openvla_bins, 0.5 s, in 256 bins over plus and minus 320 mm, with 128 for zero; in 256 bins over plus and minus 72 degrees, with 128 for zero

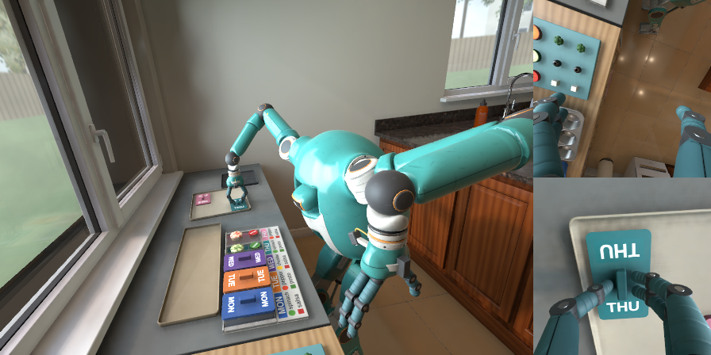R -156 126 1388, 7 94 33, -97 14 -18, 25, tips 0 -21 145, 12 20 146, -12 21 147. L 218 244 482, 11 94 33, 91 -22 34, 126, tips 0 83 141, 12 -82 142, -12 -82 142. Base. Camera 604, -9 -94 -34

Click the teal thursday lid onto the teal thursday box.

128 128 128 128 128 128 0 128 131 128 128 126 128 128 126 128 128 128 128 128 128 128 255 128 128 128 128 128 128 128 128 128 128 128 128
